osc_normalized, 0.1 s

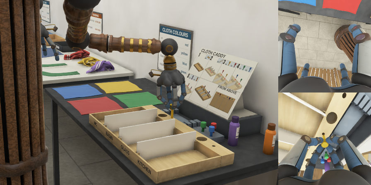R 628 -317 952, 9 -8 -99, 69 -72 12, 20, tips 0 -19 178, 20 0 178, 0 20 178, -20 0 178. L 465 426 1109, 0 0 -100, 42 -91 0, 195, tips 0 110 179, 110 0 179, 0 -110 179, -110 0 179. Base. Camera -902 -1104 1521, 81 52 -29, 55 -84 3

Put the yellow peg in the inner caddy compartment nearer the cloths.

[-0.001, 0.001, -0.012, 0.010, 0.008, 0.000, 0.95, 0.000, 0.000, 0.000, 0.000, 0.000, 0.000, 0.000, 0.000, 0.000, 0.000, 0.000, 0.000, 0.000, 0.000, 0.000, 0.000, 0.000, 0.000, -1.00, 0.000, 0.000, 0.000, 0.000, 0.000, 0.000, 0.000, 0.000, 0.000, 0.000, 0.000, 0.000, 0.000, 0.000, 0.000]
